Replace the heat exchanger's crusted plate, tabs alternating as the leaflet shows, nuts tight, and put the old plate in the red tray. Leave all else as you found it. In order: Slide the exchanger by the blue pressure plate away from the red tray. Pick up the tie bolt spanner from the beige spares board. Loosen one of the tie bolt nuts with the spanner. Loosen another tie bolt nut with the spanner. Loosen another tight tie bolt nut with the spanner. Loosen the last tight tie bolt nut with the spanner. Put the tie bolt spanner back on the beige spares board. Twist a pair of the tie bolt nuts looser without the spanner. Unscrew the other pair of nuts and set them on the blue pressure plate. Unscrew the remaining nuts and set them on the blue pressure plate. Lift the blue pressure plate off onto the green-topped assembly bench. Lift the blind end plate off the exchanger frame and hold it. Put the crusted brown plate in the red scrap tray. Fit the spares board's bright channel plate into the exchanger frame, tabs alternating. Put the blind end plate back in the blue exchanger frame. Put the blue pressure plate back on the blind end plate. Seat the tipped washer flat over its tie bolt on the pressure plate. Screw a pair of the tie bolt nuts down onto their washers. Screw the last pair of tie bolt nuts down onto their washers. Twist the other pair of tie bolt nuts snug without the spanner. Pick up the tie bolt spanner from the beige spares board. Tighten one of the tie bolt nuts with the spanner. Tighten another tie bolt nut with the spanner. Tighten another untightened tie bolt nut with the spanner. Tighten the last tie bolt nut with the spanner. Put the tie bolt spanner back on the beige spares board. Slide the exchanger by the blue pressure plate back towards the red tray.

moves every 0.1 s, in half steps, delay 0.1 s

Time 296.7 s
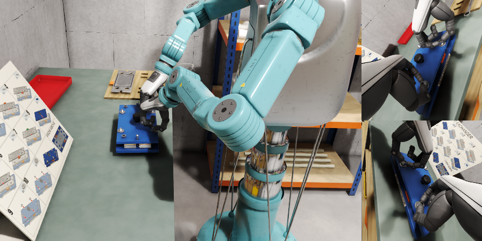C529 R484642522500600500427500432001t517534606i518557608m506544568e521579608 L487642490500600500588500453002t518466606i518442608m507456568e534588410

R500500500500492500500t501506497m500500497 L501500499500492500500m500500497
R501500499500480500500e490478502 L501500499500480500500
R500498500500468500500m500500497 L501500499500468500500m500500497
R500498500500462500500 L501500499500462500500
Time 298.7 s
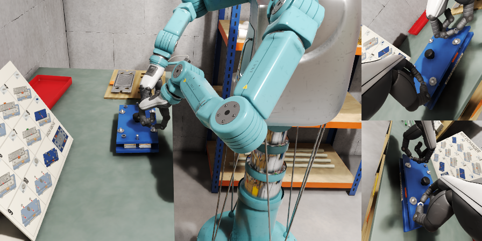C529 R482639527500600500443500418002t518534607i519556607m506545563e519569612 L486639484500600500595500469002t518466606i518442608m507455563e537587408

R492518523 L496520477
R497520509 L500522492
R500518500 L501518499
R501512499 L500512500
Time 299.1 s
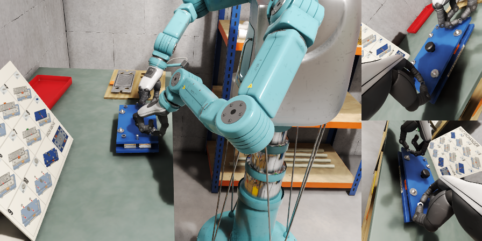C529 R481643530500600500442500418002t518533607i519556607m506545563e520570613 L486643481500600500595500469002t518466606i518442608m507455563e539587407

R500506500
Ri501495498
hold
hold
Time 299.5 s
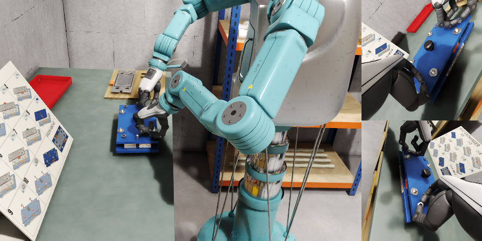C529 R481643530500600500442500418002t518534607i519556607m506545563e520570613 L486644481500600500595500469002t518466606i518442608m507455563e539587407

Rt500504498i500497499 L500500500t500497499i501504498
Rt500500501i500499500 Lt501500500i500501500
Rt500499500i500501500 Lt500501500i500499500
Rt500498500i500502500 Lt500502500i500498500
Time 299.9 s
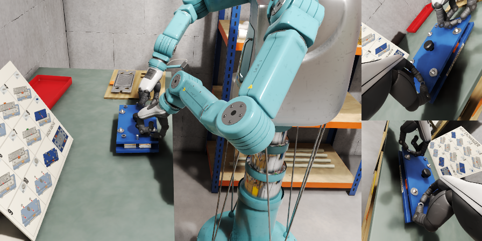C529 R481643530500600500442500418002t518533607i519557607m506545563e520571613 L486644481500600500595500469003t518466606i518442608m507455563e539587407

Rt500497500i500503500 Lt500503500i500497500
Rt500496500i499503500 Lt500504500i500497500
Rt500494500i499507500m500499504 Lt500504500i499494500m500501504
Rt500497499m500498507 Lm500502507
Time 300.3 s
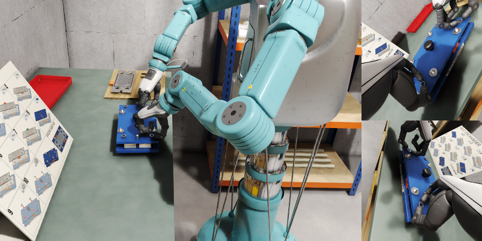C529 R481644530500600500442500418009t518529607i518561607m506545563e520571613 L486644481500600500595500469009t518471606i518438608m507455563e539587407

Rt500499500m500499509 Lm499501509
hold
Rm500501504 Lm500499505
Rm500500503
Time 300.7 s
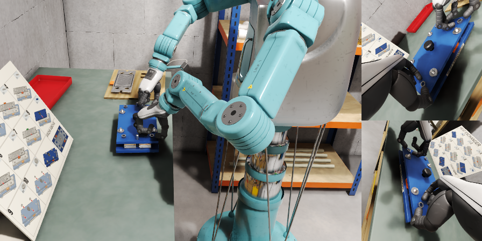C529 R481644530500600500442500418012t518528607i518565607m506543572e520571613 L486644481500600500595500469011t518472606i517434608m506457572e539587407

R500496500m500500502 L500496500m500500502
R500490500 L500490500
R500482500 L500482500
R500474500 L500476500
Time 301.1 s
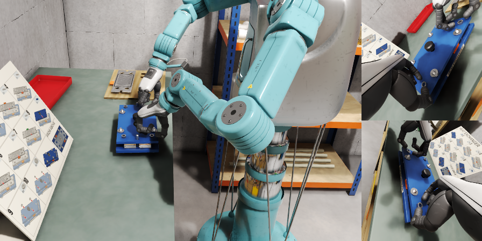C529 R481642530500600500442500418012t518528607i518565607m506543574e520570614 L486642482500600500595500469011t518472606i517434608m506457574e538587406

R500454503500506500500 L497466503500504500500
R503426506500516500500 L495454509500508500500
R506400514500526500500e504456528 L491444519500512500500e475478501
R509384525500530500500e505446532 L487442529500516500500e465480511
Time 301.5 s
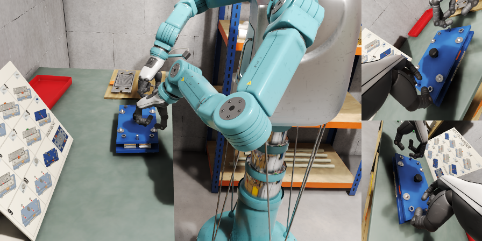C529 R482628532500600500434500425012t518528607i518565607m506543574e520564618 L485633483500600500593500464011t518472606i517434608m506457574e535583406

R514378538500534500500e510442539 L479446540500518500500
R520380552500536500500e518442545 L473454552500518500500
R528390567501536499500e530440556 L468464560500516500500
R534406584501534499500 L467474562500516500500
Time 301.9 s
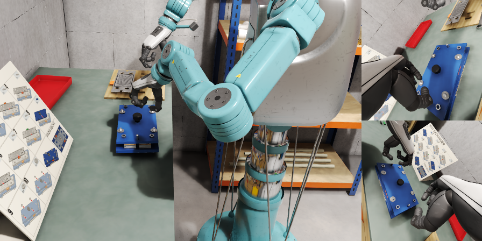C529 R486603542499600500418499443012t518528607i518565607m506543574e524552627 L480623493500600500588500453011t518472606i517434608m506457574e526582413

R538432594500532497500 L468482560500516500500
R538460596500530497500 L471488555500514500500
R529480574501522499500 L480496542501510501500
R515492536 L491500522501506501500
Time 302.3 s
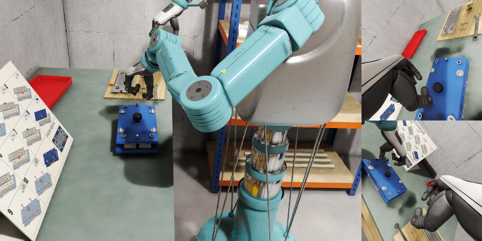C529 R493593560500600500408500461012t518528607i518565607m506543574e537547640 L474621504500600500583500445011t518472606i517434608m506457574e518583422

R503500508 L496500504
hold
R500502500
hold
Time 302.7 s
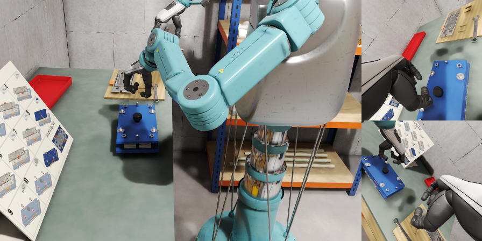C529 R493593561500600500408500462012t518528607i518565607m506543574e538546641 L474621505500600500583500444011t518472606i517434608m506457574e518583423

Lt500502504i500496505m500500504
Lt500513514i498484515m499496521
Lt500526518i502470517m498475543
Lt499534513i505467510m500451545
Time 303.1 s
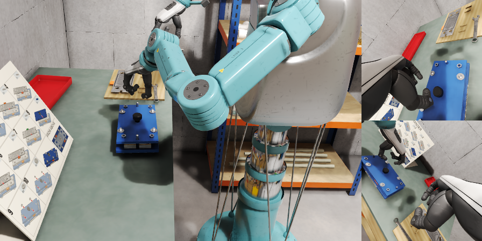C529 R493593561500600500408500462012t518528607i518565607m506543574e538546641 L474621505500600500583500444032t518483619i516418623m505453596e518583423

Lt500528505i507477502m499442530
Lt498516500i505492500m502461510
Lt498507498i503496499m502479500
Lm501492499
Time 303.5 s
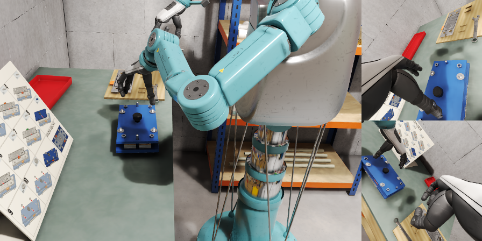C529 R493593561500600500408500462012t518528607i518565607m506543574e538546641 L474621505500600500583500444096t516511624i523396625m506398625e518583423

R500500500500502500500
Lm500498500
hold
hold
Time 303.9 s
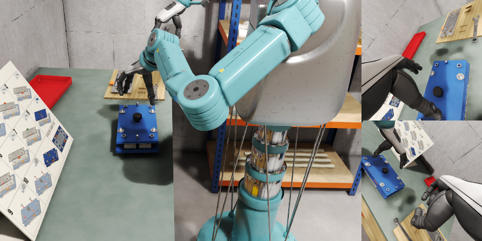C529 R493593561500600500407500463012t518528607i518566607m506543574e538546641 L474621505500600500583500444096t515512623i524394624m506394625e518583423

Ri500501502
Rt500495507i499508510m499501506
Rt501481516i499522517m498510530
Rt499468517i501531515m498538548
Rt498467510i504531507m498553544
Rt498478502i505518500m499552523
